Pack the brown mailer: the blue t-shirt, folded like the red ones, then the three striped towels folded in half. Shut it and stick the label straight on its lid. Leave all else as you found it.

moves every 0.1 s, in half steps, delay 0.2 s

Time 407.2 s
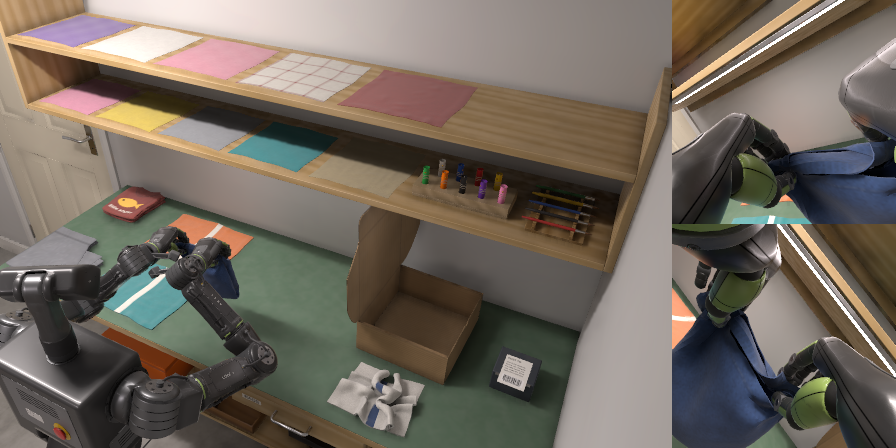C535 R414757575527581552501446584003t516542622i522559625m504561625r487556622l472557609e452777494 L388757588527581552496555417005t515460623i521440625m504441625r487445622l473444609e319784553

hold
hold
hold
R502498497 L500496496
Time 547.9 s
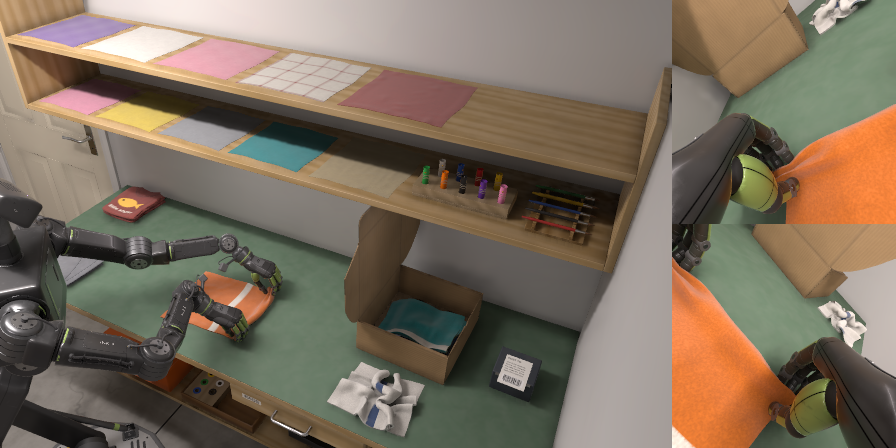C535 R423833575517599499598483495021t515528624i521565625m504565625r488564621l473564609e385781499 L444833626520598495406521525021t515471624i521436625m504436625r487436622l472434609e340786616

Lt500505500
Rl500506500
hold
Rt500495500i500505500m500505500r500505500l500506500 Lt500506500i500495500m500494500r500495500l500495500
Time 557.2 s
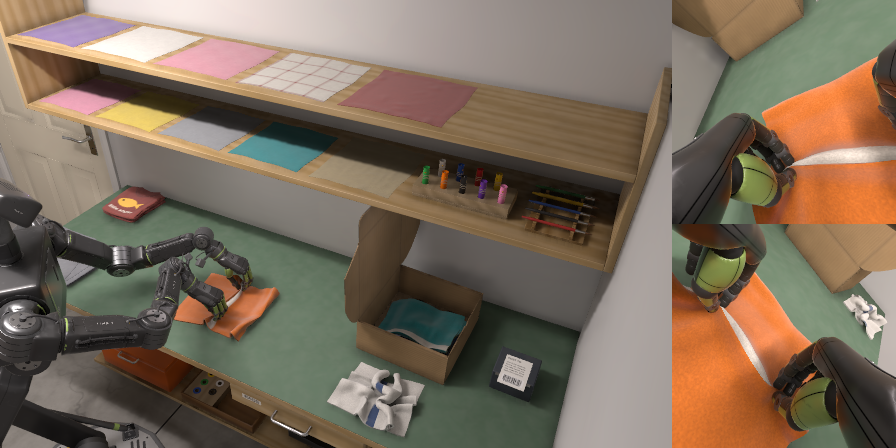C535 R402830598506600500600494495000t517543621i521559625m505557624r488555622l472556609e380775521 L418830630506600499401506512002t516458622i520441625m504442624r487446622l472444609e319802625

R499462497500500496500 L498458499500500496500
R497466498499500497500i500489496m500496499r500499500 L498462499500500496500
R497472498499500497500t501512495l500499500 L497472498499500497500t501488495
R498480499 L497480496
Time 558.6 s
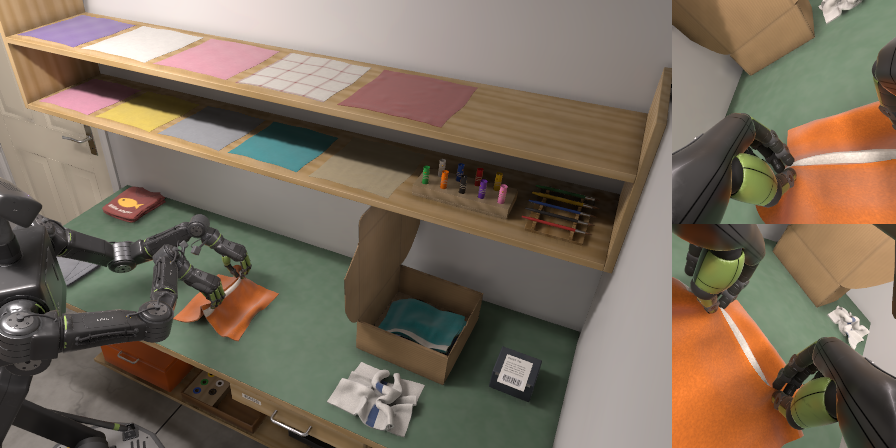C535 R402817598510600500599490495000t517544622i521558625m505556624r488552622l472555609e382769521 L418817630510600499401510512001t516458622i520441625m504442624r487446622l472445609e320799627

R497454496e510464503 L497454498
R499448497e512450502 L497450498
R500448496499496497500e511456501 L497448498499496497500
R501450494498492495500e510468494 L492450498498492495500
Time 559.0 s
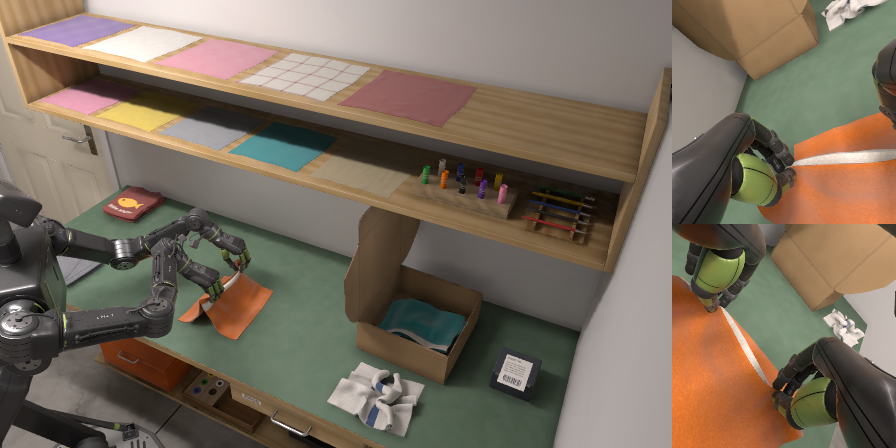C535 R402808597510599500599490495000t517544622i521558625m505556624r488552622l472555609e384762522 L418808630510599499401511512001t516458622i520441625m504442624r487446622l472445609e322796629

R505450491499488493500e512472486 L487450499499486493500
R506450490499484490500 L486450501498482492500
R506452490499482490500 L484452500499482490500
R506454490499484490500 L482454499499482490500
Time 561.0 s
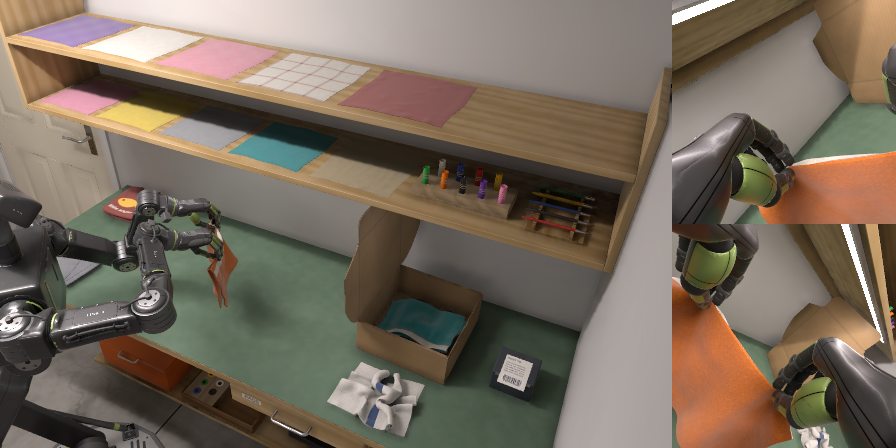C535 R410764591545589512573456552000t517544622i521558625m505555624r488552622l472555609e394737497 L402764626545589512425544451001t515457622i520441625m504441625r487446622l472445609e325796625

R502472492500484491500 L482472488499482490500
R501474494499486493500 L483476489499486493500
R501482494498490495500l500499500 L488482493500490496500
R500488496500494496500 L491488495499494497500
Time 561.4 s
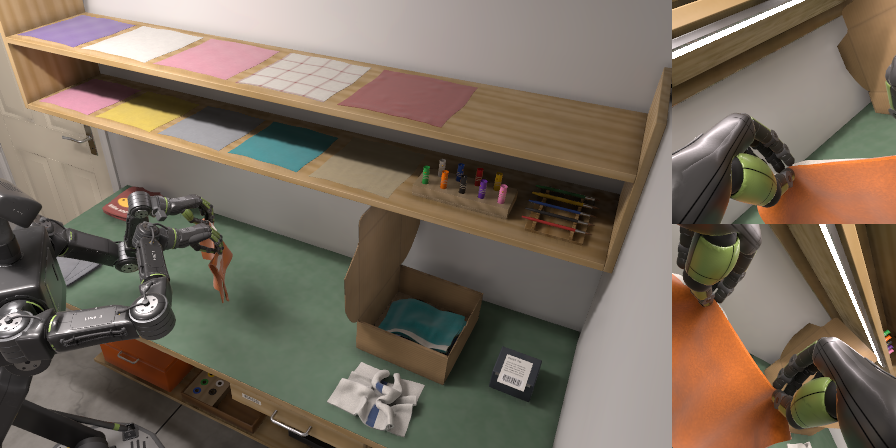C535 R411758590549586517563452561000t517544622i521558625m504554624r488552622l472555609e394736492 L399758624549586517435549442001t515457622i521441625m504441625r487446622l472445609e328795623

hold
hold
hold
hold
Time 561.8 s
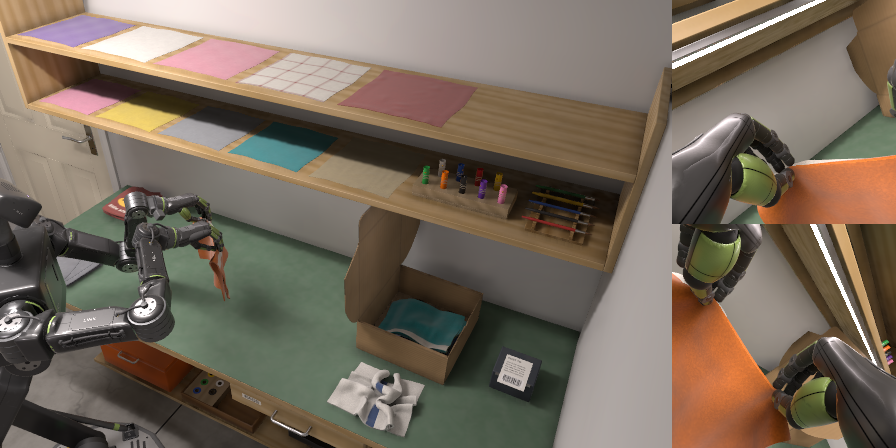C535 R411757590550585519561451562000t517544622i521558625m504554624r488552622l472554609e394735491 L398757624550585518437549440001t514457622i521441625m504441625r487446622l472445609e329795622

hold
hold
hold
hold
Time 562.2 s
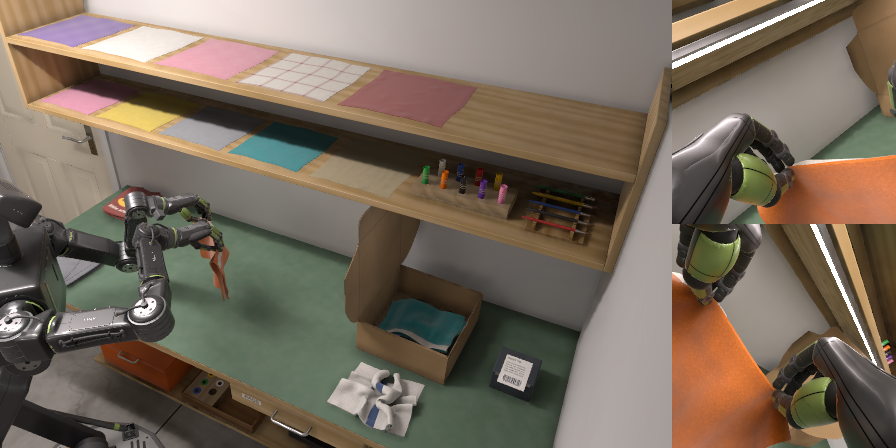C535 R411757590550585518561451562000t517544622i521558625m504554624r488552622l472554609e394735491 L398757624550585518437549440001t514457622i521441625m504441625r487446622l472445609e329795622

hold
hold
hold
Re501512503
Re503552511
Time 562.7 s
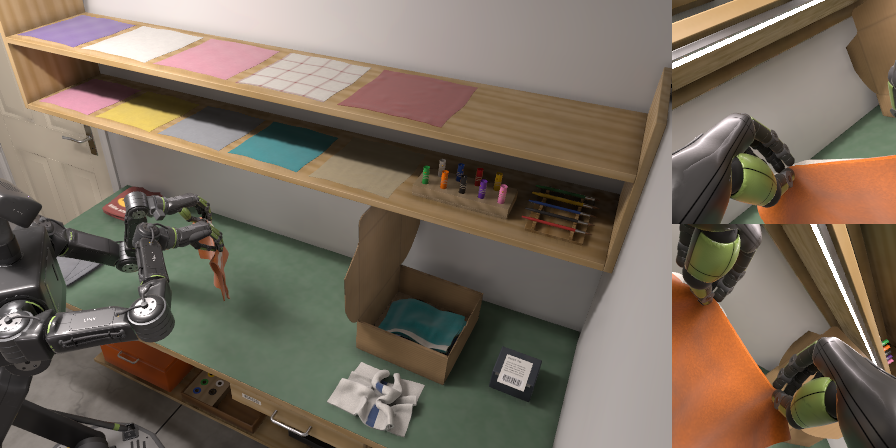C535 R411757590550585518561451562000t517544622i521558625m504554624r488552622l472554609e394735491 L398757624549585518437549440001t514457622i521441625m504441625r487446622l472445609e329795622

R497498498e502582517 Le499500502
Re497588521
Re491588529
R498498499e484588532
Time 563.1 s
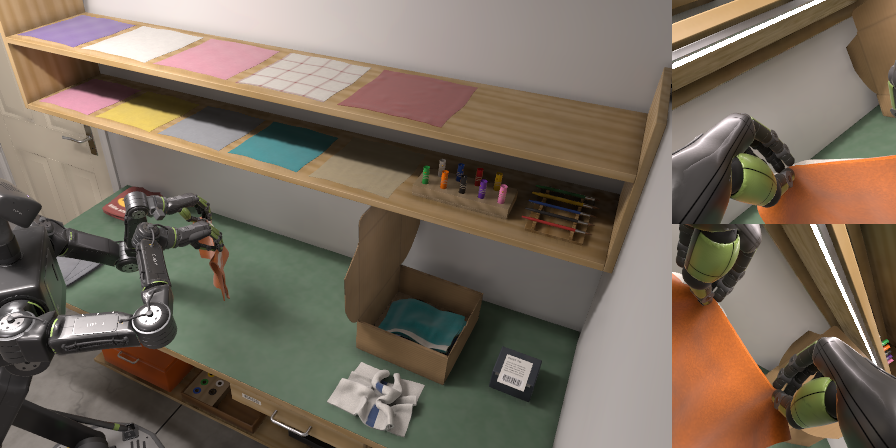C535 R411757590549585519561451562000t517544622i521558625m504554624r488552622l472554609e394749494 L398757624549585518437549440001t514457622i521441625m504441625r487446622l472445609e329795623

Re478586536
Re471580539
R497500498e465576547
Re459574548
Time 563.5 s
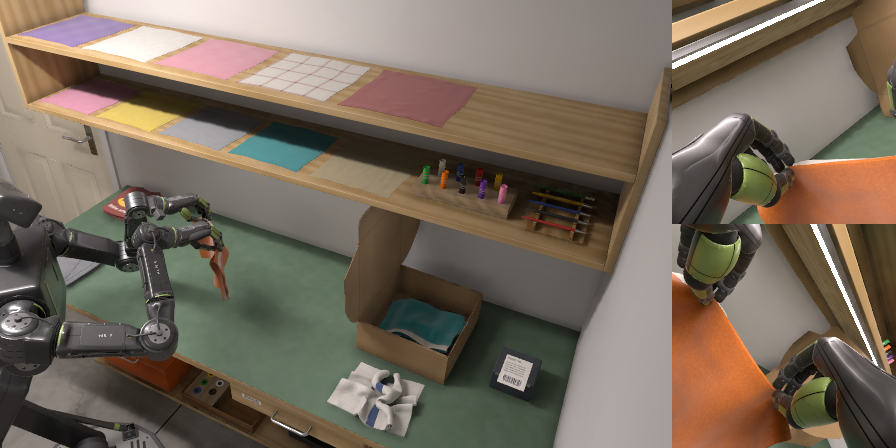C535 R411757590549585519561451562000t517544622i521558625m504554624r488552622l472554609e390768501 L398757624549585518437549440001t514457622i521441625m504441625r487446622l472445609e329795623

Re454568550
R498498499498500499500e457552545
Re475526525
hold
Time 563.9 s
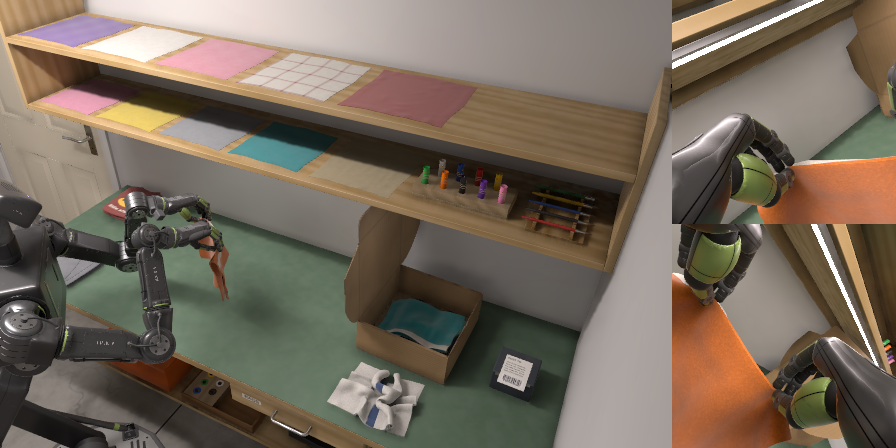C535 R411757590549585519561451562000t517544622i521558625m504554624r488552622l472554609e381782512 L398757624549585518437549440001t514457622i521441625m504441625r487446622l472445609e329795623

hold
hold
Le505506487
Le510514465
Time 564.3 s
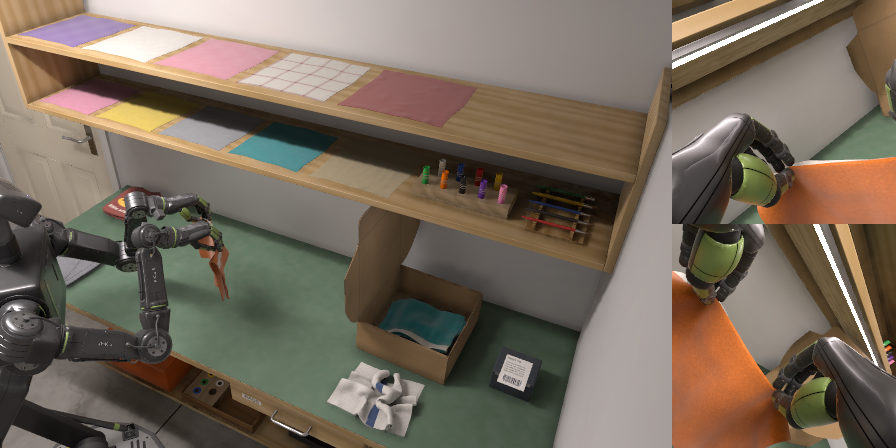C535 R411757590550585518561451562000t517544622i521558625m504554624r488552622l472554609e380783512 L398757624549585518437549440001t514457622i521441625m504441625r487446622l472445609e329795623

Le514520446
L498498499501498498500e513518439
Le512514445
R497498496
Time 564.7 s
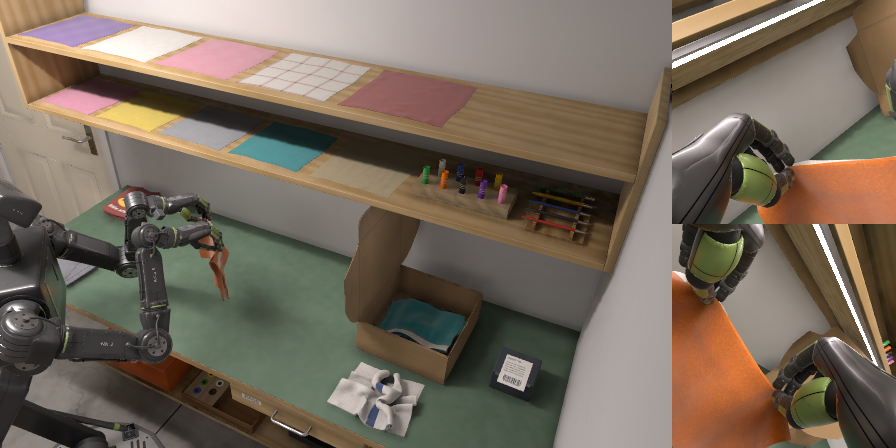C535 R411757590550585518561451562000t517544622i521558625m504554624r488552622l472554609e380783513 L398757624550585518437549440001t514457622i521441625m504441625r487446622l472445609e332798613

hold
hold
hold
hold
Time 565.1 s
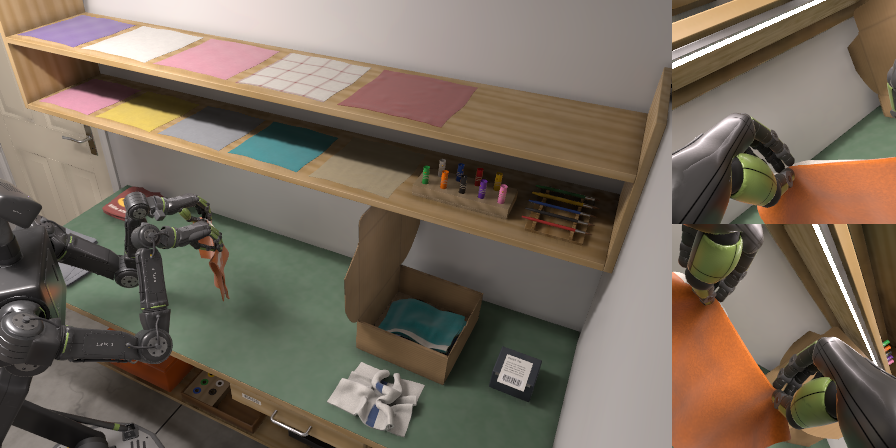C535 R411757590550585518561451562000t517544622i521558625m504554624r488552622l472554609e380783513 L398757624550585518437550440001t514457622i521441625m504441625r487446622l472445609e332799609

B500499501
B500495504
B501488509
L498496495502500501500 B502480515
B502473520
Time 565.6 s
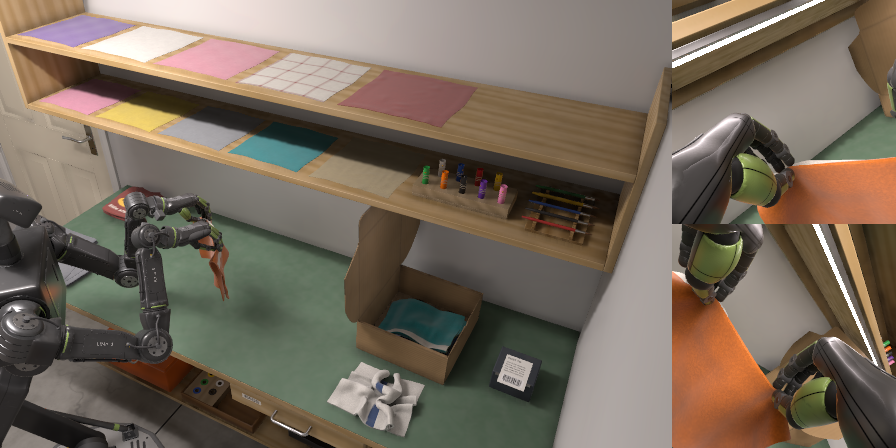C535 R411757590550585518560451563000t517544622i521558625m504554624r488552622l472554609e381783512 L398757624550585518438550440001t514457622i521441625m504441625r487446622l472445609e332799607

Ri499488496 L502496492 B502466525
B503460530
B504455535
B505450539
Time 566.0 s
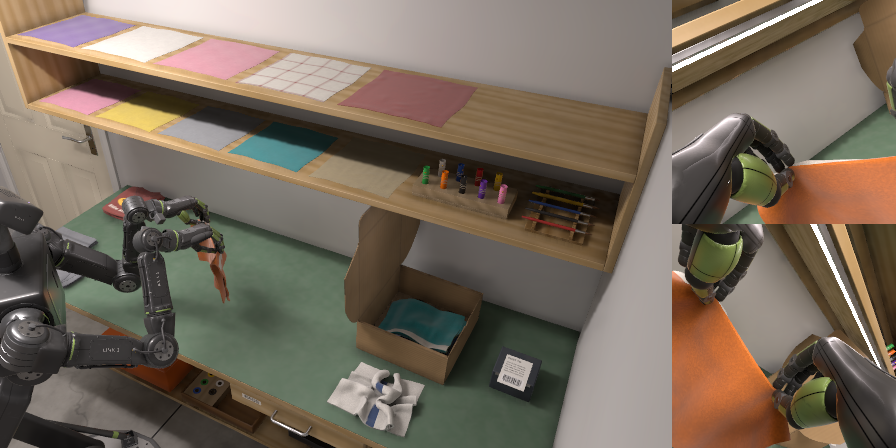C535 R413757586548585521556451567000t517544622i521558626m504554624r488552622l472554609e388783505 L397757619548585522442550436001t514457622i521441625m504441625r487446622l472445609e333799598

B506446542
B506441546
B506437549
B507434550
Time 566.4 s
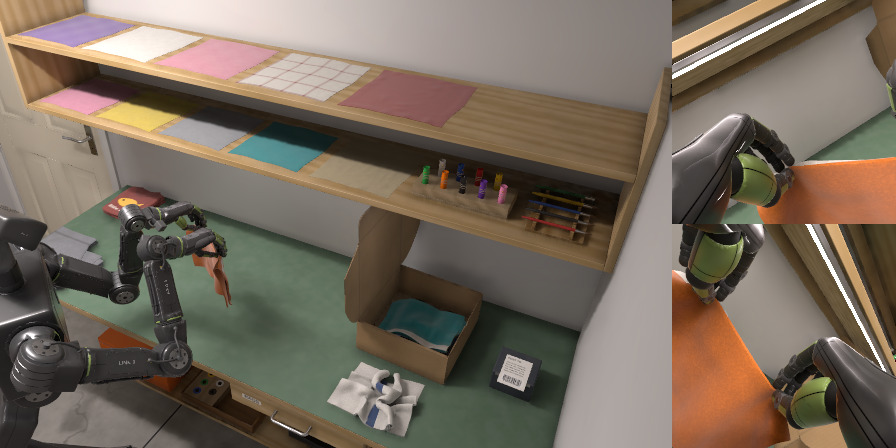C535 R415757581545585527548451573000t517544622i521558626m504554623r488552622l472554609e402783498 L396757612545585528450550429001t514457622i521441625m504441625r487446622l472445609e335799582

B507433552
B507432553
Rm500498500 B507431553
B508431552
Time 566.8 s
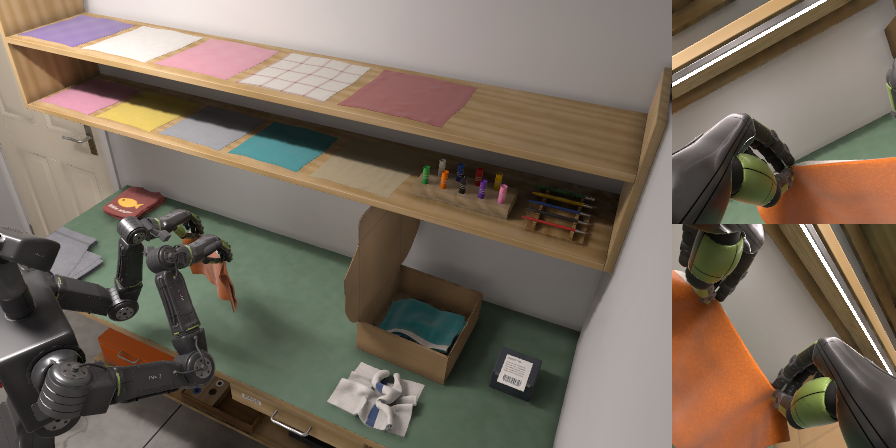C535 R420757574541585534536451579000t517544622i521558626m504554623r488552622l472554609e419783490 L396757602540585535461550423001t514457622i521441625m504441625r487446622l472445609e340799563

Rr500499500 B507433552
Rt500512495 B507435550
B506438548
B506441546
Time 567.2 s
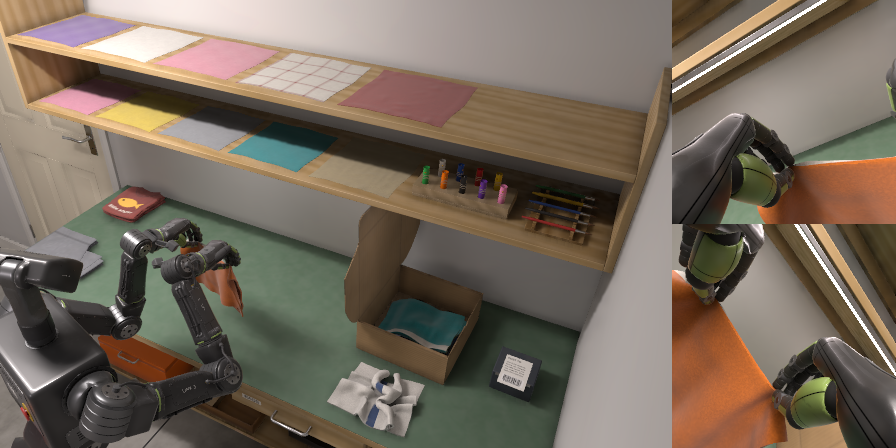C535 R425757568535585540523451584000t517544622i521558626m504553624r488552622l472554609e438783485 L398757592534585541474550417001t514457622i521441625m504441625r487446622l472445609e348799545

Rm500498499 B505445542
Rt500512495i499487496 B505449539
Rl500499500 B504455535
B503461530
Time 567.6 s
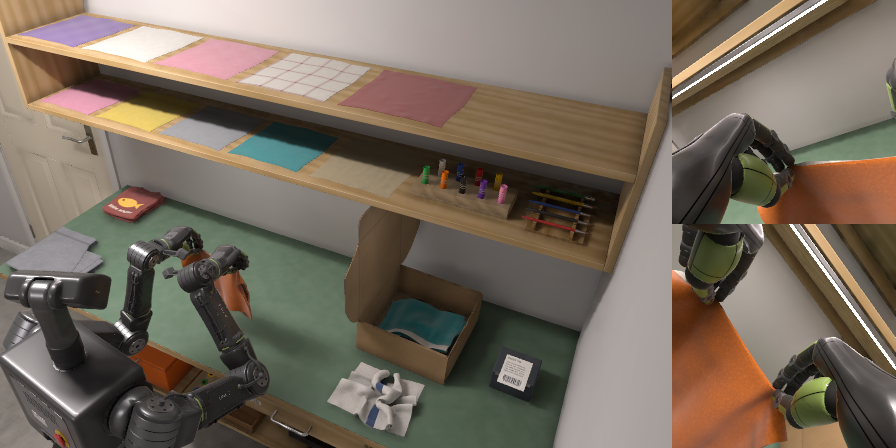C535 R431757564529585544512451586000t517545622i521558626m504553624r488551622l472554609e454783484 L400757584529585545485550415001t513457622i521441625m504441625r487446622l472445609e357799531

Rt500513495i499487495r500499500 B503467525
Rm500498499 B502474521
B501480516
B501487509
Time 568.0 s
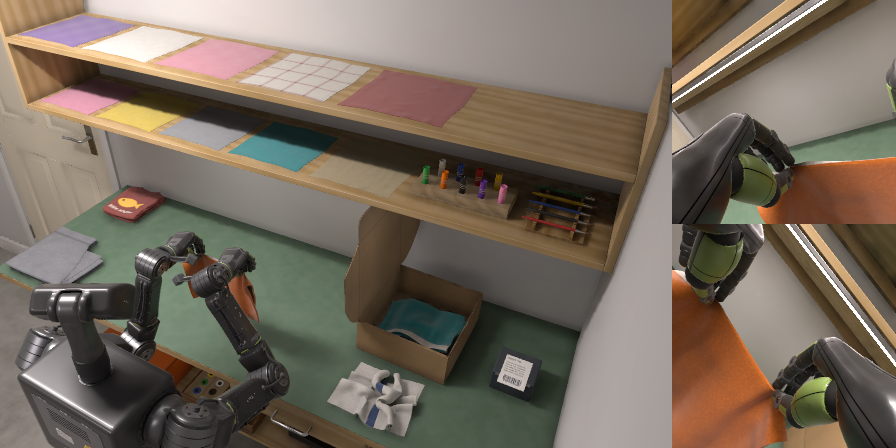C535 R435757562525585547504451587000t517545622i521558626m504553624r488551622l472553609e463783484 L403757578524585547493550414001t513457622i521441625m504441625r487446622l472445609e363799523

Rl500499500 B501494504
B500496501
B500492500
Rm500499500 B500484499
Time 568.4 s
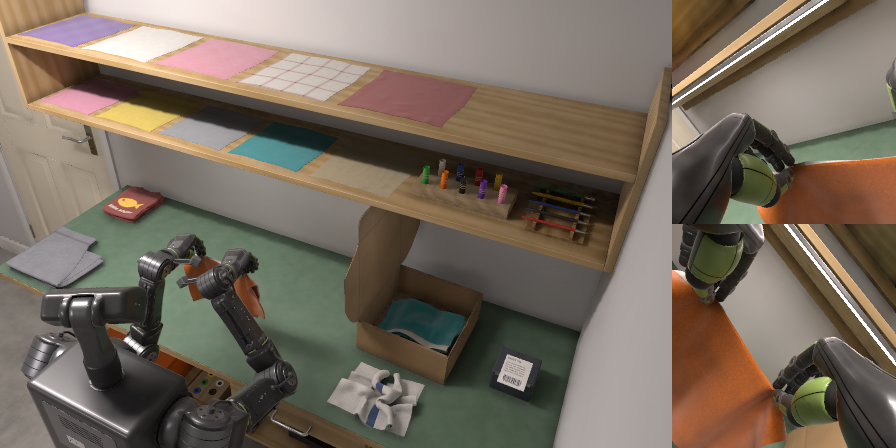C535 R436757561524585547502451587000t517545622i521558626m504552623r488550622l472552609e466783484 L404757577523585548495550414001t513457622i521441625m504441625r487446622l472445609e365799521

B500475500
B500468500
Rr500499500 B500462500
Rt500513495 B500456500
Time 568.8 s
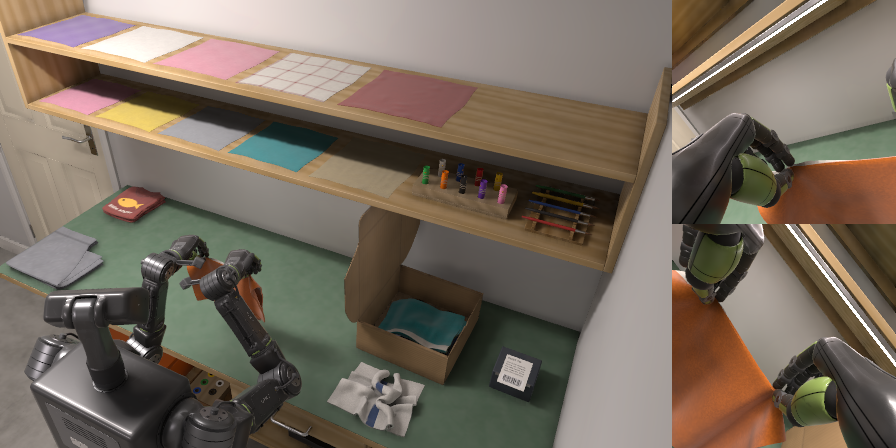C535 R442757558524585547502451587000t517545622i521558626m504551623r488550622l472552609e475783479 L410757574524585548495550413001t513457622i521441625m504441625r487446622l472445609e374799517

B500450500
Ri500486495 B500446500
Rt500513494m500498499 B500442500
B500438500
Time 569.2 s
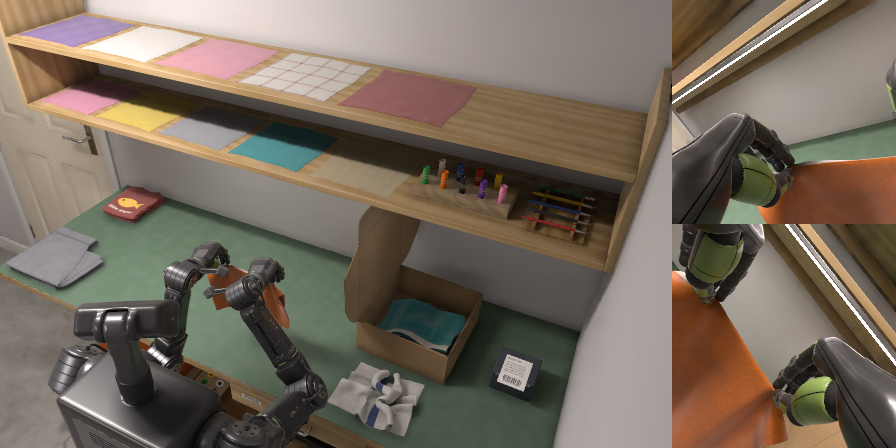C535 R460757549524585547502451587000t517546622i521559626m504551623r488550622l472552609e494783470 L428757565524585548495550413001t513457622i521441625m504441625r487446622l472445609e393799508

Ri498485495l500499500 B500434500
Rm500499500 B500433499
B500432499
Rr500499500 B500432500
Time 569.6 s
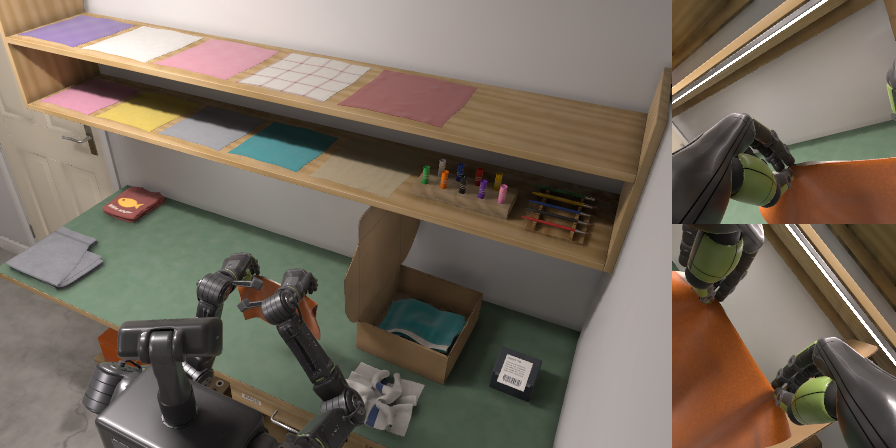C535 R485757536524585547502451587000t516548621i522558627m504551623r488550622l472551609e519783457 L453757553523585548495550414001t513457622i521441625m504441625r487446622l472445609e418799495

Ri499485494m500498499 B500432500
B500433500
B500436500
B500439500
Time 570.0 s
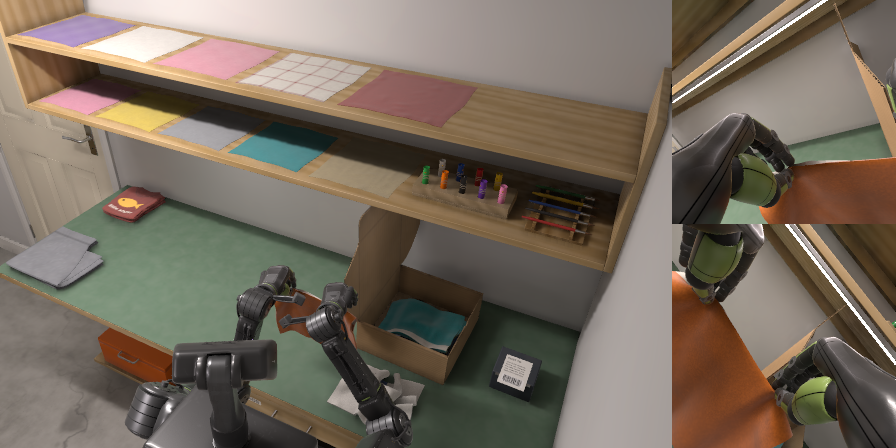C535 R512757523524585547502451587000t515548621i522558627m504551623r488549622l472551609e545783444 L479757539523585548495550414001t513457622i521441625m504441625r487446622l472445609e444799482

B500443500
B500447500
B500452500
B500458500
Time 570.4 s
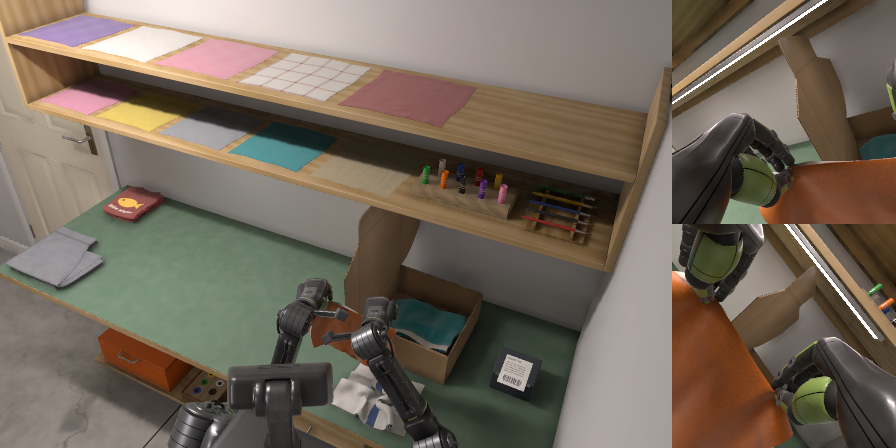C535 R535757511524585547502451587000t516548621i522558626m504550623r488549622l472551609e568783432 L503757527523585548495550414001t513457622i521441625m504441625r487446622l472445609e467799470

B500464500
B500471500
B500478500
B500485500
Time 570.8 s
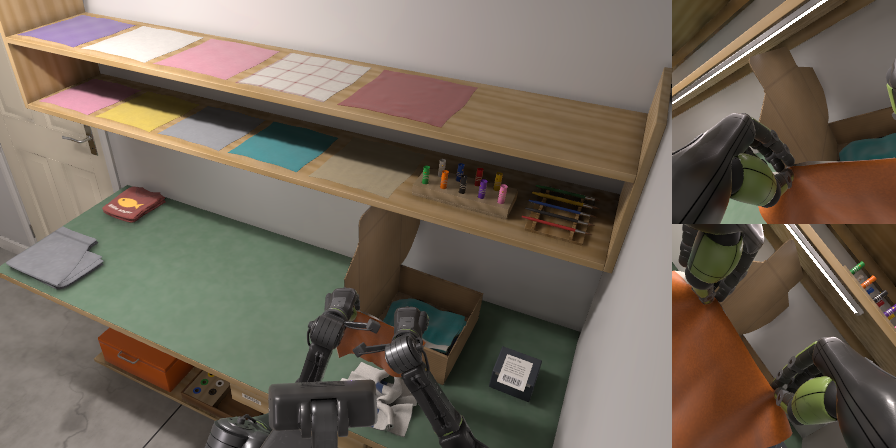C535 R551757503524585547502451587000t516548621i522558626m504550623r488549622l472551609e582783425 L519757519523585548495550414001t513457622i521441625m504441625r487446622l472445609e481799463

B500492500
B502498500
B509501499
B519501497
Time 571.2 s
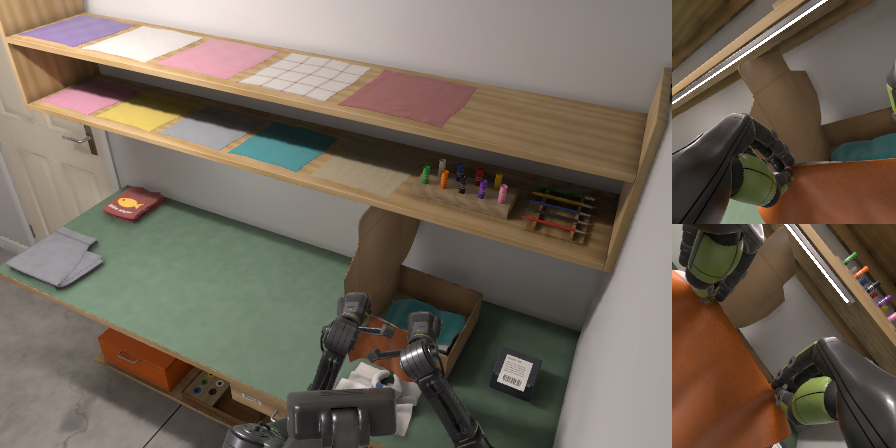C535 R556757501524585547502451587000t516548621i522558626m504550623r488549622l472551609e586783424 L524757517523585548495550414001t513457622i521441625m504441625r487446622l472445609e485799462

B529500496
B538499496
B544499495
B549499494
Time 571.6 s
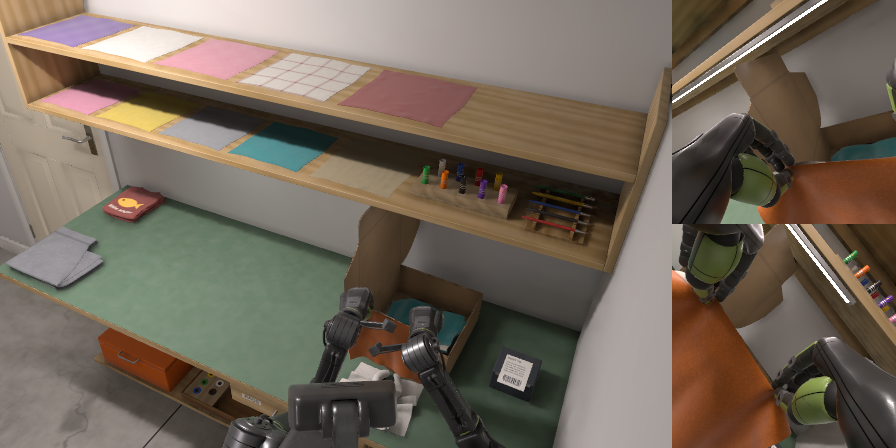C535 R560757508525585547502451587000t516548621i522558626m504550623r488549622l472551609e591783433 L528757525524585548494550414001t513457622i521441625m504441625r487446622l472445609e491799472

B552499494
B553499494
B552500494
B550500494
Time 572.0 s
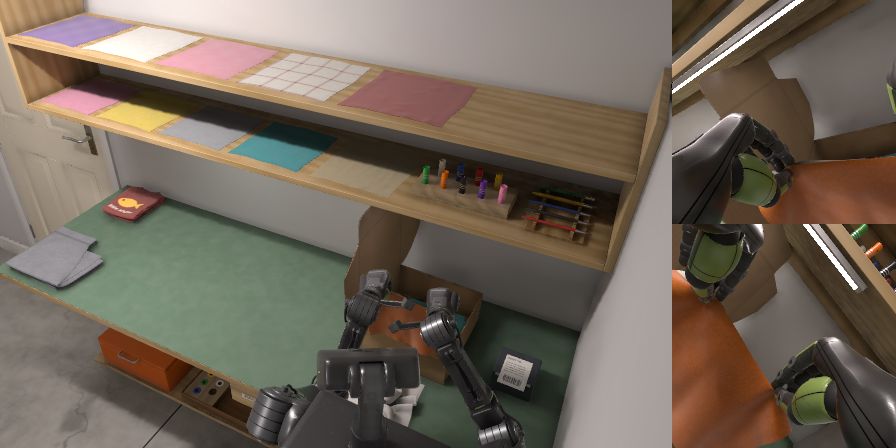C535 R574757527525585546504451587000t516548621i522558626m504550623r488549622l472551609e603783451 L541757544525585547493550414001t513457622i521441625m504441625r487446622l472445609e503799492

B546500494
B539499495
B532499496
B523500497
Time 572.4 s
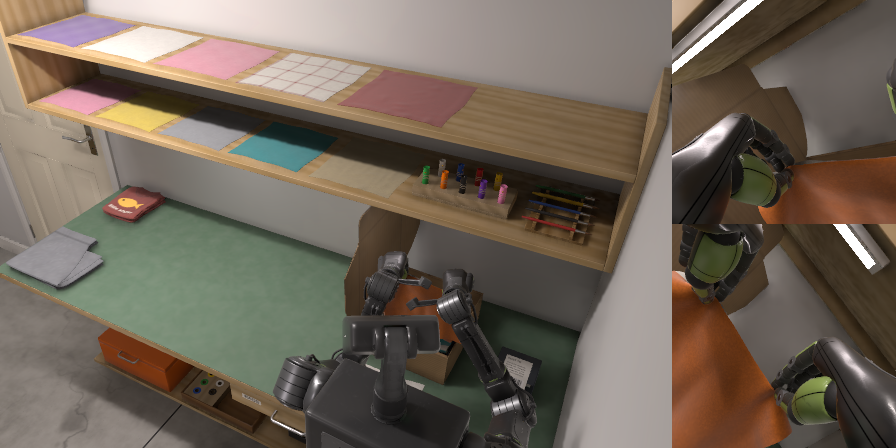C535 R586757545526585546506451587000t516548621i522558626m504550623r488549622l472551609e613783467 L554757562525585546491550414001t513457622i521441625m504441625r487446622l472445609e515799510

B514500498
hold
hold
hold
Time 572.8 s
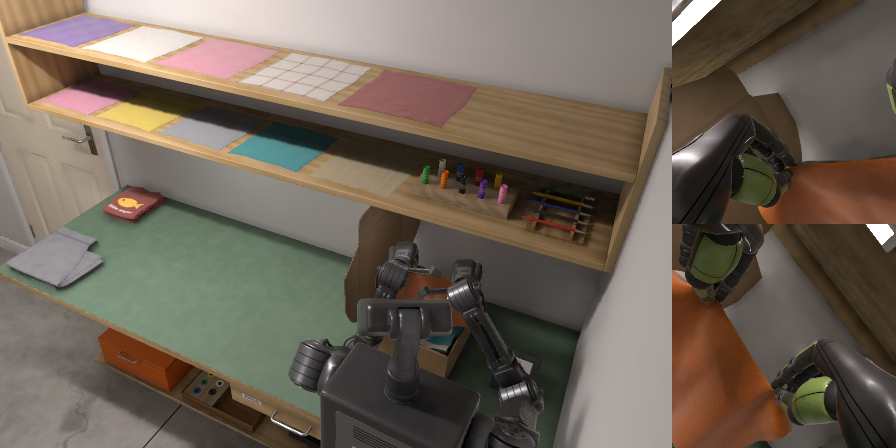C535 R591757552526585546506451587000t516548621i522558626m504550623r488549622l472551609e617783473 L560757570526585546490550414001t513457622i521441625m504441625r487446622l472445609e519799516

hold
hold
hold
hold
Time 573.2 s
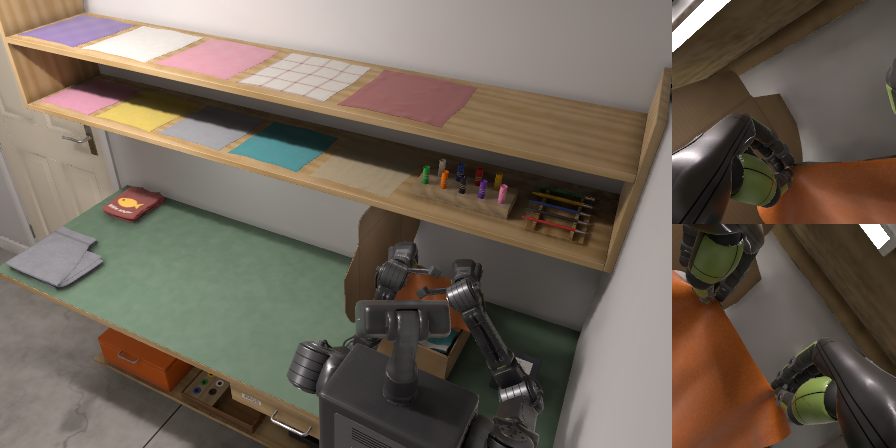C535 R591757551527585546506451587000t516548621i522558626m504550623r488549622l472551609e617783472 L559757569526585546490550414001t513457622i521441625m504441625r487446622l472445609e519799515

hold
hold
hold
R501498498 L501498498
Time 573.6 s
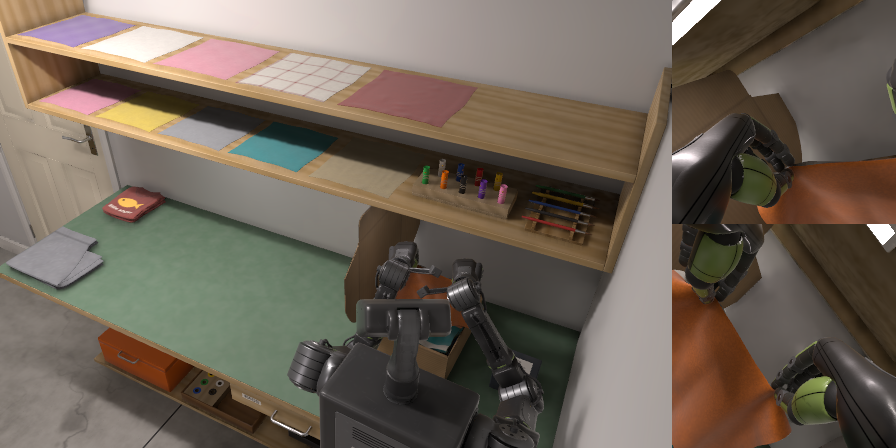C535 R591757551526585546506451587000t516548621i522558626m504550623r488549622l472551609e617783472 L559757569526585546490550414001t513457622i521441625m504441625r487446622l472445609e519799516

hold
hold
hold
hold
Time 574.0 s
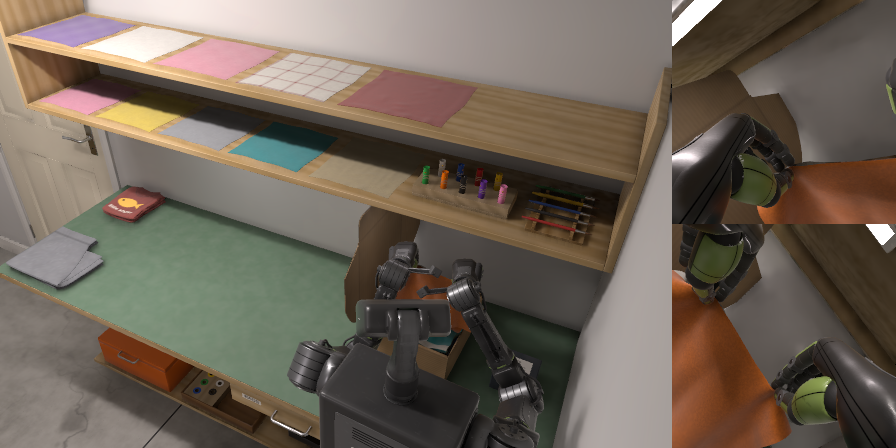C535 R591757552526585546506451587000t516548621i522558626m504550623r488549622l472551609e617783472 L560757569526585546490550414001t513457622i521441625m504441625r487446622l472445609e519799516

hold
hold
hold
hold
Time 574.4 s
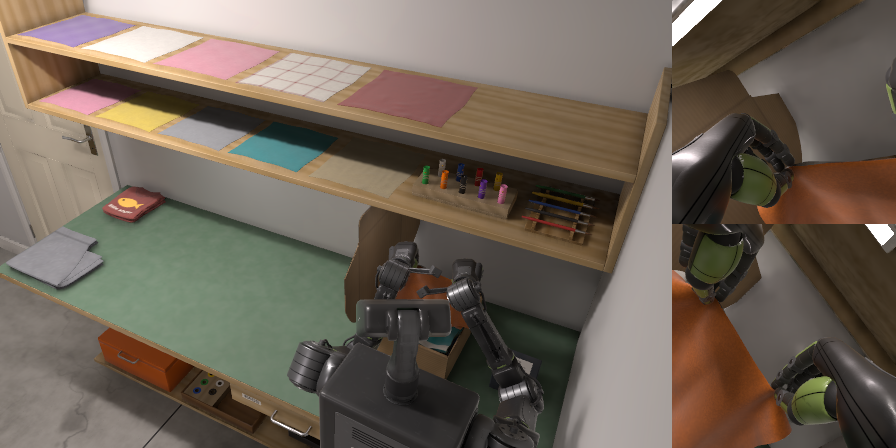C535 R591757551526585546506451587000t516548621i522558626m504550623r488549622l472551609e617783472 L559757569526585546490550414001t513457622i521441625m504441625r487446622l472445609e519799516

hold
hold
hold
hold
